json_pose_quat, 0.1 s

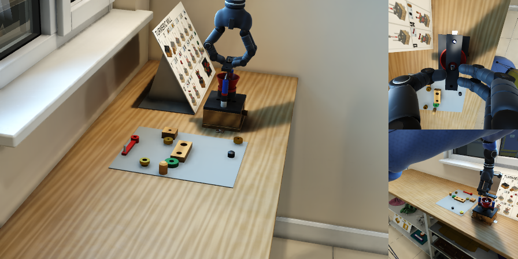R 758 -264 197, 1 0 -100, -99 -16 -1, 22, tips 0 -25 159, 15 20 160, -15 20 160. Base. Camera 261 1483 814, 29 -86 -42, -94 -35 6
{"arm": {"position": [0.758, -0.264, 0.197], "rotation": [0.004, -0.760, 0.649, -0.004], "gripper": 0.022, "thumb": [0.000, -0.025, 0.159], "index": [0.015, 0.020, 0.160], "middle": [-0.015, 0.020, 0.160]}, "base": [0.000, 0.000, 0.000]}

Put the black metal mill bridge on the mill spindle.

{"arm": {"position": [0.758, -0.264, 0.189], "rotation": [0.004, -0.760, 0.649, -0.005], "gripper": 0.007, "thumb": [0.000, -0.015, 0.153], "index": [0.015, 0.012, 0.157], "middle": [-0.015, 0.012, 0.157]}}
